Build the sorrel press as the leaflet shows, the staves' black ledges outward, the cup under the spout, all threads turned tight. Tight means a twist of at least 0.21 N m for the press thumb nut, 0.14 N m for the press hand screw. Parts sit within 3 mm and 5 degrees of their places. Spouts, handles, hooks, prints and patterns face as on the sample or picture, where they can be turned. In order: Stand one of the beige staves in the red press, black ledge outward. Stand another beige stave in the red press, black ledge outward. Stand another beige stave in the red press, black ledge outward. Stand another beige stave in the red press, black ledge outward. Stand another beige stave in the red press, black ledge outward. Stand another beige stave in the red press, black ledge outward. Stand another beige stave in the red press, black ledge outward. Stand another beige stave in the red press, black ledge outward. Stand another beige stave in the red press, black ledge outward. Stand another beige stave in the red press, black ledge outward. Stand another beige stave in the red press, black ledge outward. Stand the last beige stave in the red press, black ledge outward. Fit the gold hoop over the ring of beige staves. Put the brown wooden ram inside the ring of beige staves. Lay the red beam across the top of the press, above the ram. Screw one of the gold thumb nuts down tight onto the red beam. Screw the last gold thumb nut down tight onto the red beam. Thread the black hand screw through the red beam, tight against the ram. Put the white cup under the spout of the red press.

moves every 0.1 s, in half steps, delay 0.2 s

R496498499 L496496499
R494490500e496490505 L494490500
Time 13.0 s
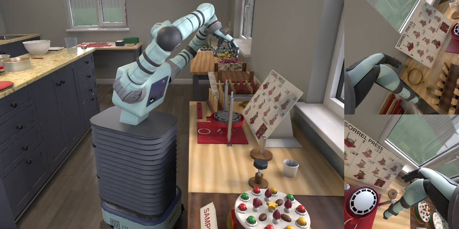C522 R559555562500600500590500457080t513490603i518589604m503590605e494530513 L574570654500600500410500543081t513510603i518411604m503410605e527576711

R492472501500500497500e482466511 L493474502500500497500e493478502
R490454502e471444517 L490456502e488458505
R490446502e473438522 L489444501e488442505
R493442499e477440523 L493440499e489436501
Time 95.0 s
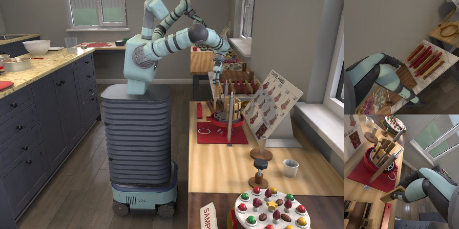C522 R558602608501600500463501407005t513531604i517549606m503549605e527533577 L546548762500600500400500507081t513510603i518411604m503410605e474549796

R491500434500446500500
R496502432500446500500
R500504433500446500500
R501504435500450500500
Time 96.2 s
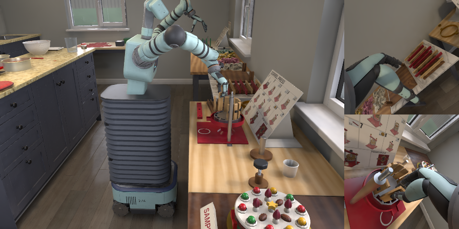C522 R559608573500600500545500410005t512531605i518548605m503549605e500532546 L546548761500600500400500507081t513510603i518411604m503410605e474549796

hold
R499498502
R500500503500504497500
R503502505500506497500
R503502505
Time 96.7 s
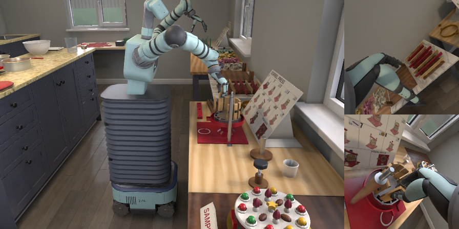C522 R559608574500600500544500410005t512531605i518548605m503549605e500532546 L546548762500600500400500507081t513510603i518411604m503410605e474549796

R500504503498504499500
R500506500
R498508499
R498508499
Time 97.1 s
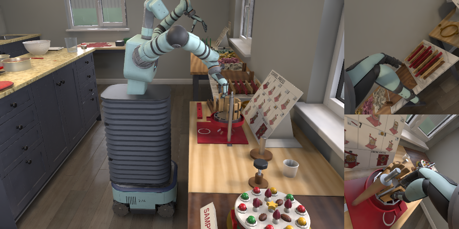C522 R560609575501600499541499409005t512531605i518548605m503549605e503532548 L546548762500600500400500507081t513510603i518411604m503410605e474549796

R498508499
R497508500
R497508500
R498506499
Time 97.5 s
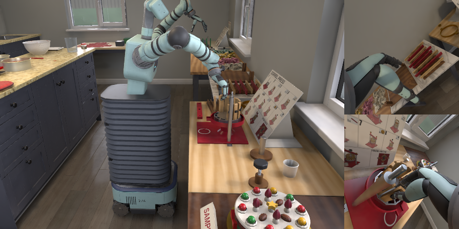C522 R560612575501600499541499409005t512531605i518548605m503549605e504533548 L546548762500600500400500507081t513510603i518411604m503410605e474549796

R498506499t502514495
R497508497
R497508497
hold
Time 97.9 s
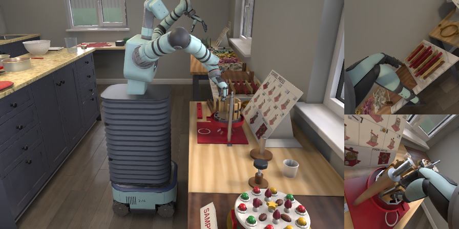C522 R560614575501600499541499409005t512531605i518548605m503549605e505534548 L546548762500600500400500507081t513510603i518411604m503410605e474549796

R497500500
hold
R498500499
Rt502510496i499493497m500496498
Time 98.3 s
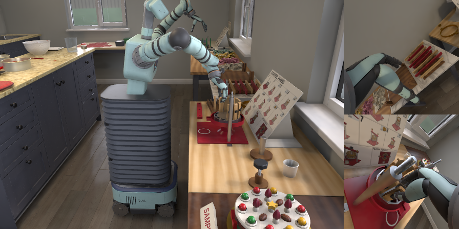C522 R560615575502600499541499409005t513531605i518548605m503549605e505535548 L546548762500600500400500507081t513510603i518411604m503410605e474549796

R498498499t501504499i500498499m500499499
R498496499t500499500i500501500m500501500
Rt500499500i500501500m500502500
R498492499t500498500i500502500m500502500
R497480497t500498500i500502500m500503500
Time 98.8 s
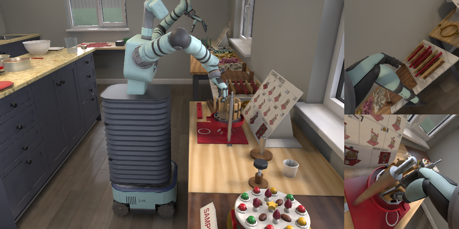C522 R560615575501600499541499409007t513530605i518549605m503550605e505535548 L546548762500600500400500507081t513510603i518411604m503410605e474549796

R496466499t500494500i500505500m500505500
R497452500t500490500i500510500m500510500
R499440502m500507500
R495448509
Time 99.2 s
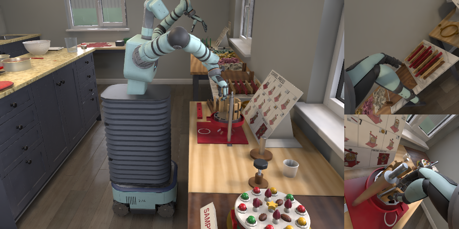C522 R560611575502600499541499409013t512527605i518552605m503553605e503533548 L546548762500600500400500507081t513510603i518411604m503410605e474549796

R487464521500498500500
R479480545500492500500
R471490570502486501500
R465496592502474501500
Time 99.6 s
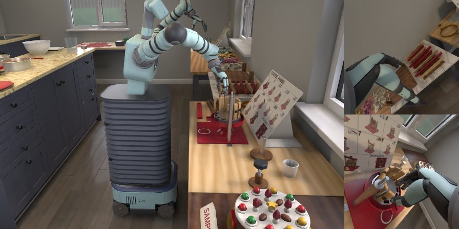C522 R559601577502600499541499409029t512518605i518560605m503560605e500529548 L546548762500600500400500507081t513510603i518411604m503410605e474549796

R463502606500462500500
R468506613500456500500
R476510615502454501500
R489514616502452501500
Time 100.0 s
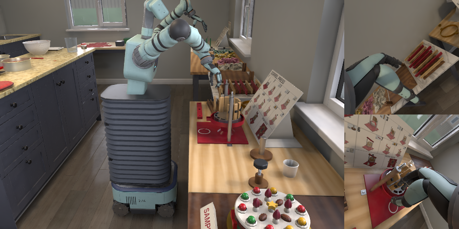C522 R552600596502600499558498418029t512518605i518561605m503560605e507526555 L546548762500600500400500506081t513510603i518411604m503410605e474549796

R502516616502452501500
R513516615502452501500
R524518612502452501500
R538522608502450501500
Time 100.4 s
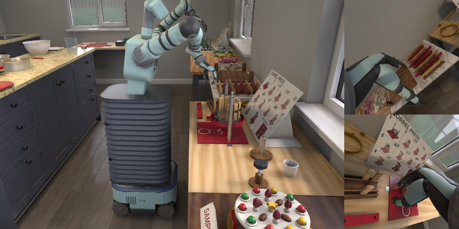C522 R550603621501600499582499443029t512518605i518561605m503560605e519525570 L546548762500600500400500506081t513510603i518411604m503410605e474549796

R548524603503450500500
R556526597503452500500
R561528591503456500500
R560530580503466500500
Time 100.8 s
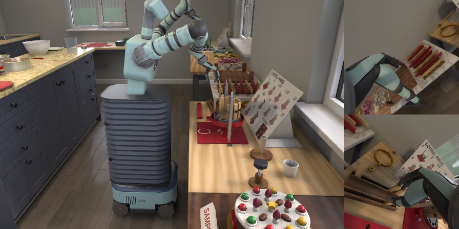C522 R557608645500600499597500477030t512518605i518561605m503560605e528530585 L546548762500600500400500506081t513510603i518411604m503410605e474549796

R554532566503476500500
R540534546503486497500
R524536527503492497500e514544523
R512532511e511540512
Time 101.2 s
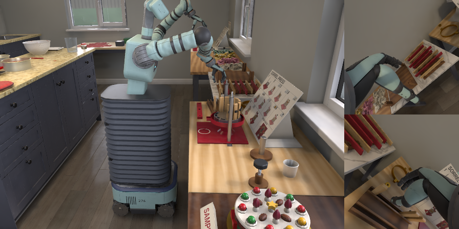C522 R570615663499600499600501502030t512518605i518561605m503560605e534539596 L546548762500600500400500506081t513510603i518411604m503410605e474549796

R502524501
R498512499
hold
hold
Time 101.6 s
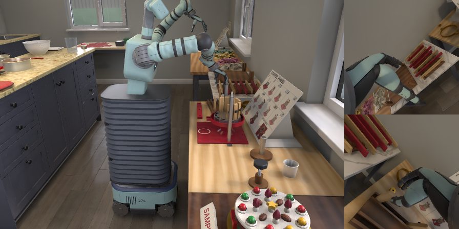C522 R573622667500600500600500506030t512518605i518561605m503560605e536546599 L546548762500600500400500507081t513510603i518411604m503410605e474549796

hold
R498508496t500504500i500498500m500497500
R498518496500502500500t500507500i500496500m500495500
R498524499i500496500
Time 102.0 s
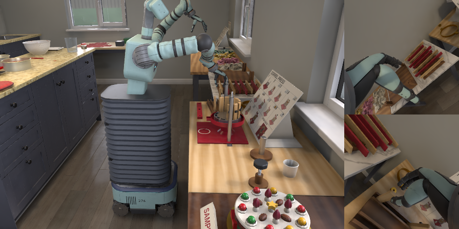C522 R573623668500600500600500506029t512518605i518561605m503560605e536547599 L546548762500600500400500507081t513510603i518411604m503410605e474549796

R498526499t500506500i500496500m500495500
R497524497498502499500t500505500i500495500m500495500
R497516497t500505500m500495500
R498506499t500505500i500495500m500495500
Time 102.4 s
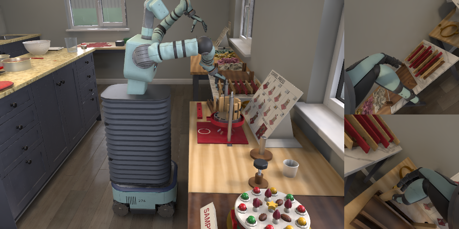C522 R574629667500600500600500504017t512526605i518556605m503554605e537550600 L546548762500600500400500507081t513510603i518411604m503410605e474549796

R498500499t500506500i500495500m500495500
Rt500506500i500495500m500495500
Rt500501499m501500500
Rt501507498i499497499m501498499
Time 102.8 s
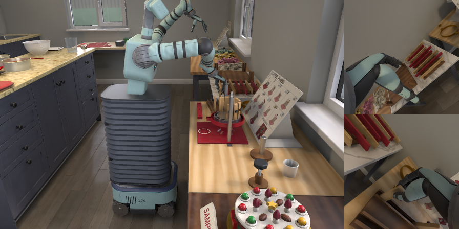C522 R574631667500600499600500504007t512530605i518551606m503549606e537552601 L546548762500600500400500507081t513510603i518411604m503410605e474549796

R498494499t501513495i499495498m501497498
R498478499t502517494i499493497m500495498
R497460495500502500500t501515494m500495497
R493438481500514500500i500491496m500494497
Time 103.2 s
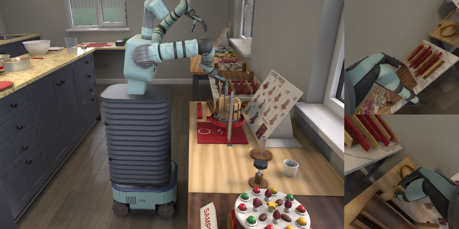C522 R574631667500600499600500504006t513531605i518550606m504549606e537552601 L546548762500600500400500507081t513510603i518411604m503410605e474549796

R491424465500528500500t501514495
R488430453500540500500
R488446444500550500500
R489460445500556500500
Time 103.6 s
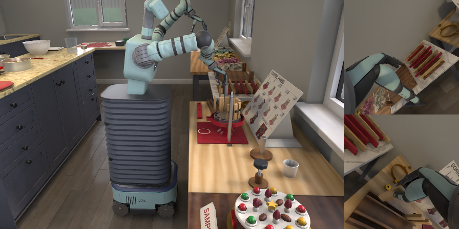C522 R573617662500600500599500489005t513532605i518549605m503549605e535543599 L546548762500600500400500507081t513510603i518411604m503410605e474549796

R488466450500556500500
R488470453500556500500
R488472453499556502500
R490472451499558502500
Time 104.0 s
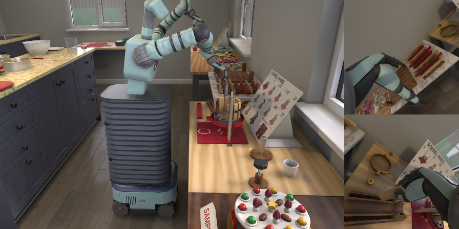C522 R570609651500600500587500451005t513531605i518549605m503549605e533534596 L546548762500600500400500507081t513510603i518411604m503410605e474549796

R488474450500558500500e497494495
R488476450500556500500
R488478450499556502500
R488478450497556500500
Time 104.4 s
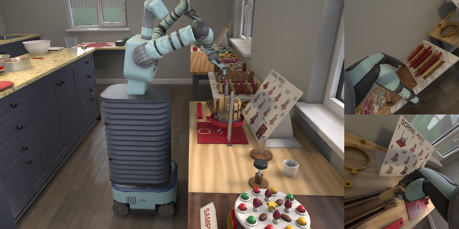C522 R568604641500600501559500419005t513531605i518549605m503549605e531531595 L546548762500600500400500507081t513510603i518411604m503410605e474549796

R488478450498556499500
R488478450500556500500
R488478450500556500500
R490480448499556502500
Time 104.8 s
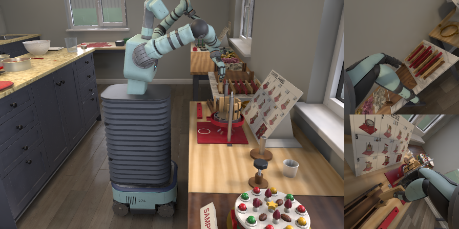C522 R566600630501600500521500402005t513531605i518549605m503549605e530529593 L546548762500600500400500507081t513510603i518411604m503410605e474549796

R488482450499554502500
R488480450500554500500
R487480448500556500500
R487482448500554500500
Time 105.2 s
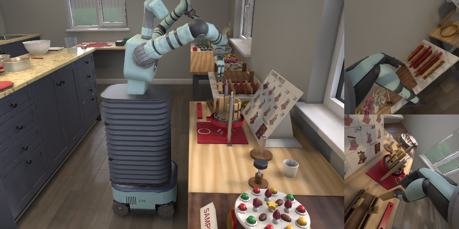C522 R564596620500600500479500402005t513531605i518549605m503549605e528528588 L546548762500600500400500507081t513510603i518411604m503410605e474549796

R488484450500554500500
R488484450499554502500e494512468
R488484447499554502500
R488484447500556500500
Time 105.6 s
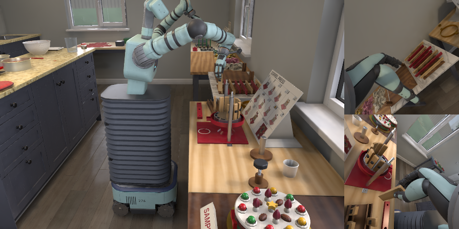C522 R562592609500600500440500420005t513531605i518549605m503549605e526528580 L546548762500600500400500507081t513510603i518411604m503410605e474549796

R487484448500556500500
R487486448500554500500
R487486448500554500500
R487486448500554500500
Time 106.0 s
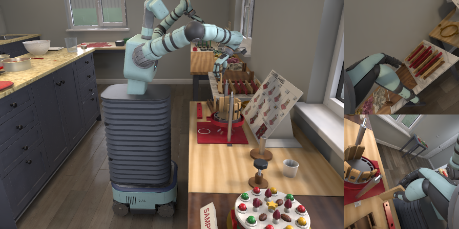C522 R560589597500600500413500452005t513531605i518549605m503549605e522530571 L546548762500600500400500507081t513510603i518411604m503410605e474549796

R488486447499554502500t502515495i499492498
R488488447499554502500
R487488448498554499500
R487490448498554499500
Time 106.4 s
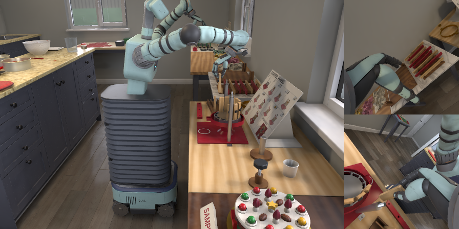C522 R558587586500600500400500491005t513532605i518550605m503549605e517532562 L546548762500600500400500507081t513510603i518411604m503410605e474549796

R487492448500550500500
R488494450500544500500
R490498454500538500500
R490508462500530500500
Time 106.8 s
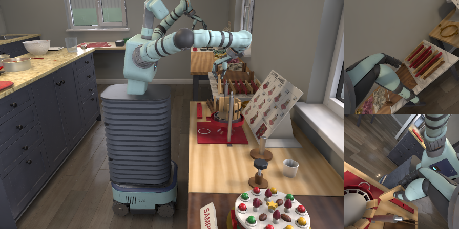C522 R556585575500600500405500530005t513532605i518550606m503549605e510535552 L546548762500600500400500507081t513510603i518411604m503410605e474549796

R493522475500522500500
R495548488500520500500
R497568497500516500500
R497572500500510500500
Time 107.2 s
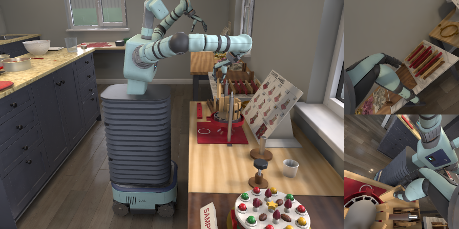C522 R554589568500600500414500550005t513532605i518550606m503549605e506539547 L546548762500600500400500507081t513510603i518411604m503410605e474549796

R497566500
R497550500
R497530500
R497512500
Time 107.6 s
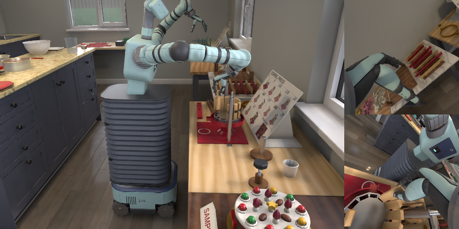C522 R554605568499600500417500556005t513532605i518550606m503549605e506547544 L546548761500600500400500507081t513510603i518411604m503410605e474549796

hold
hold
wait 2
R499498502500498500500
R498500506502492501500
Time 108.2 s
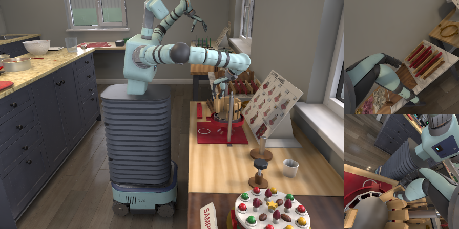C522 R554608568500600500417500556005t513532605i518550606m503549605e506550544 L546548762500600500400500507081t513510603i518411604m503410605e474549796

R498502509503490503500
R499502507505492504500
R499504504503494503500
R497506503
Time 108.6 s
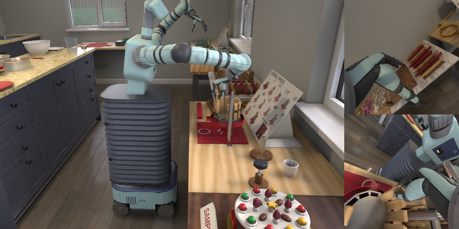C522 R554608569498600501414498551005t513532605i518550606m503549605e507550545 L546548762500600500400500507081t513510603i518411604m503410605e474549796

R497508500
R497508500
R497508500t500514495
R497508500
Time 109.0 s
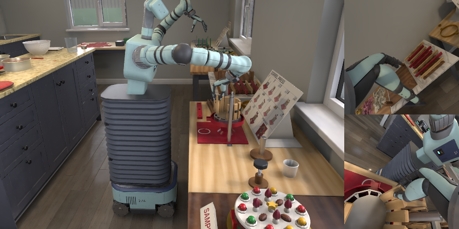C522 R554610570497600502413497550005t513532605i518550606m503549605e509551546 L546548762500600500400500507081t513510603i518411604m503410605e474549796

R498508499
R498506499
R497506500
R497508500
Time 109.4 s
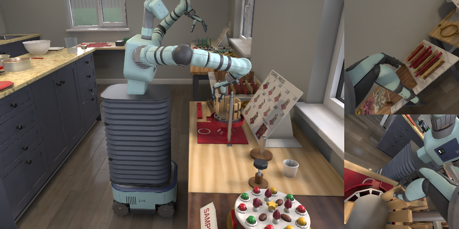C522 R554613569497600502413497550005t513532605i518550606m503549605e509552546 L546548762500600500400500507081t513510603i518411604m503410605e474549796

R497506500
hold
hold
R498496499t501511496i499493497m500495498
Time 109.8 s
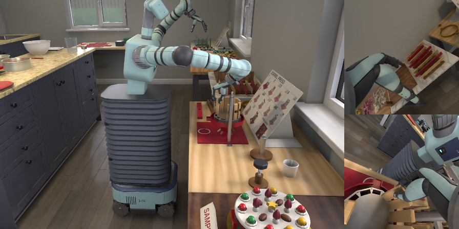C522 R554614570497600502413497550005t513532605i518550606m503549605e509553546 L546548762500600500400500507081t513510603i518411604m503410605e474549796

Rt500504499i500498499m500498499
R497494500t500499500i500501500m500501500
R497492500t500499500i500501500m500502500
R497480500t500499500i500502500m500502500
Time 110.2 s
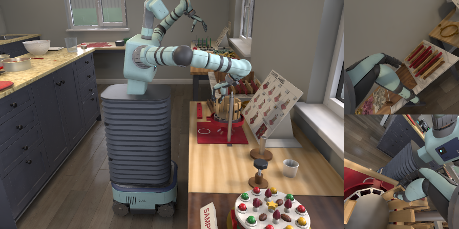C522 R554614570497600502413497550006t512531605i518550605m503549605e509553546 L546548762500600500400500507081t513510603i518411604m503410605e474549796

R497464500t500498500i500503500m500502500
R497442500t500493500i500505500m500505500
R497428503500498500500t500489500i500510500m500510500
R496434520500496500500t500490499i500507500m500508500
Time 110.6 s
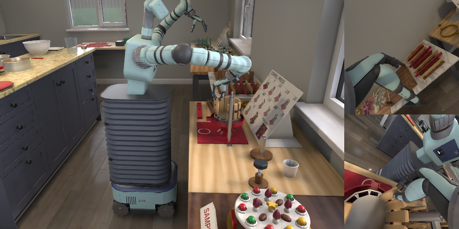C522 R554609570497600502413497550011t512529605i518553605m503552605e508551546 L546548761500600500400500507081t513510603i518411604m503410605e474549796

R496450544500492500500
R498474575500482500500
R504494602498472499500
R517514611498466499500
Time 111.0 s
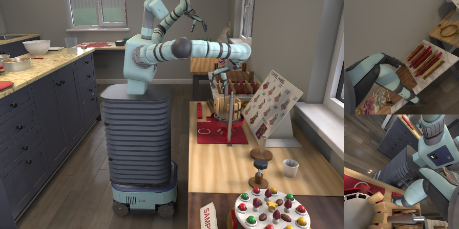C522 R554596576498600502411497545029t512518604i518561605m503561605e508545547 L546548761500600500400500507081t513510603i518411604m503410605e474549796

R531528610501464498500
R548540600501464498500
R561548588500466497500
R566556571501468496500
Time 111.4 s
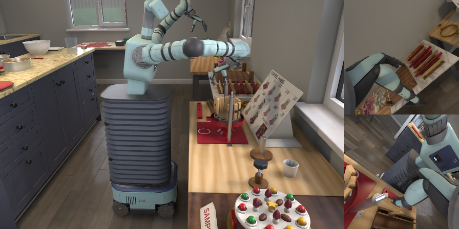C522 R559601600498600500402498520030t512518604i518561605m503561605e521546559 L546548762500600500400500506081t513510603i518411604m503410605e474549796

R562560554501470496500
R545560534501480496500
R527556518
R510544504500498497500
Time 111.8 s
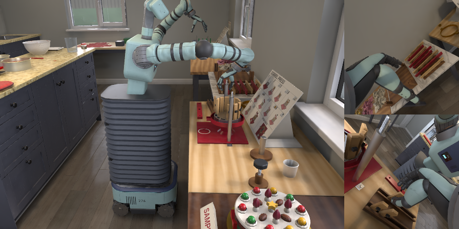C522 R573614615499600500400499497030t512518604i518561605m503561605e534552583 L546548762500600500400500507081t513510603i518411604m503410605e474549796

R501530496500498497500
R498514496
hold
hold
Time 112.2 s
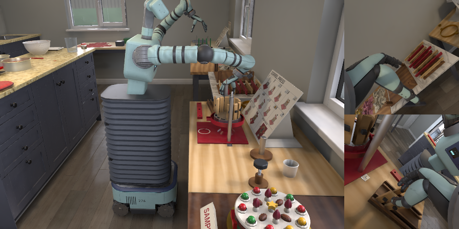C522 R576623617500600500400500495030t512518604i518561605m503561605e537559590 L546548762500600500400500507081t513510603i518411604m503410605e474549796

R496498499
hold
R497498497
R497498497t500502501i500497500m500497500
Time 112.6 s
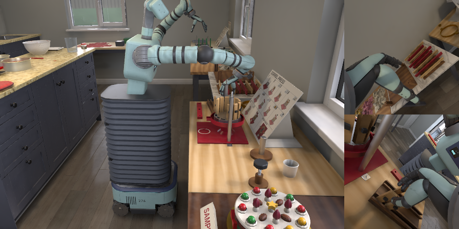C522 R576623617500600500400500495030t512518604i518561605m503561605e537560590 L546548762500600500400500507081t513510603i518411604m503410605e474549796

R497508497t500505501i500494500m500494500
R497520497
R496526499t500506500i500494500m500494500
R496528499t500506500i500494500m500494500
R497524497t500506500i500494500m500494500
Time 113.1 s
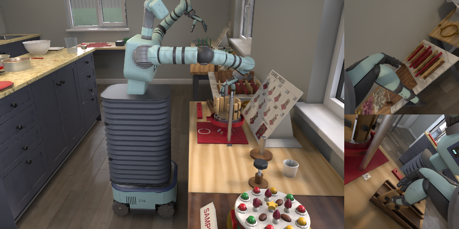C522 R576625617500600500400500495022t512521605i518556606m503556606e537561590 L546548762500600500400500507081t513510603i518411604m503410605e474549796

R497516497t500506500i500494500m500494500
R496508499t500507500i500494500m500494500
Ri500494500m500494500
R497498497t501506498i499497499m500498499
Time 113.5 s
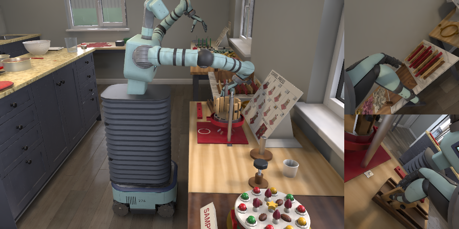C522 R576631617500600500400500495009t512528605i518549606m503549606e537565591 L546548762500600500400500507081t513510603i518411604m503410605e474549796

Rt501511496i499494497m500498498
Rt502517493i499491495m501497497
R497494497m501496497
R496478499t501514494
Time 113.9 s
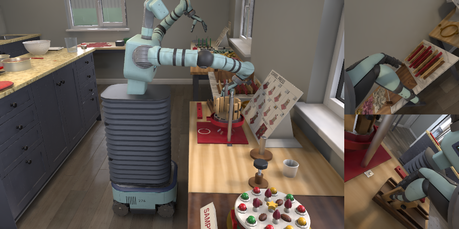C522 R576632617500600500400500495006t513529605i518548606m503547606e537565591 L546548762500600500400500507081t513510603i518411604m503410605e474549796

R494458498500496500500t501514495
R488440492500484500500m500495498
R482430487500470500500
R475436480500458500500
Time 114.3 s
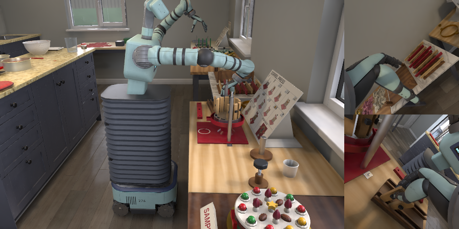C522 R575627617500600500400500494005t512530604i518547605m504548605e537562590 L546548762500600500400500507081t513510603i518411604m503410605e474549796

R472448478500450500500
R471458475500446500500
R473462473499446502500
R473464473499446502500
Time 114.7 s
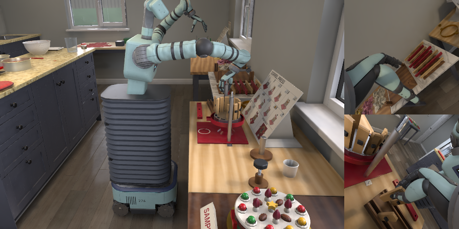C522 R571614613501600500406501465005t512530604i518547605m504548605e535549585 L546548762500600500400500507081t513510603i518411604m503410605e474549796

R471466472500444500500
R471468472502446501500
R473470471500446503500e474464472
R474470469499446502500
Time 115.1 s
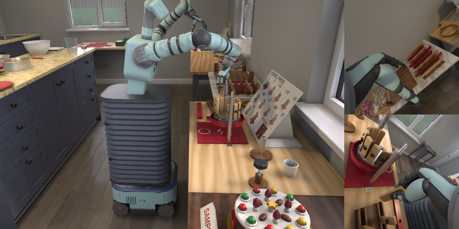C522 R566607607501600500429501429005t512530604i518547605m504548605e530537580 L546548762500600500400500507081t513510603i518411604m503410605e474549796

R475470468500446500500
R475472465500446500500
R476472463500446500500
R478472462500446500500
